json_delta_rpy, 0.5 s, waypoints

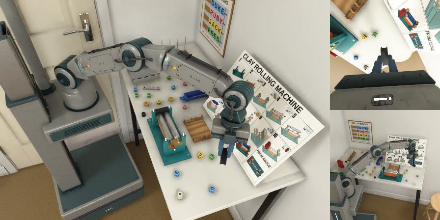R 415 -605 112, -10 -14 -99, 76 -66 1, 18. Camera 24 -932 796, 32 62 -72, 89 -46 0

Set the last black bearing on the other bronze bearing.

{"arm": {"position": {"x": -70.9, "y": 92.7, "z": 56.0}, "rotation": {"roll": 0.7, "pitch": 1.1, "yaw": -39.1}, "grip": 0.00}}
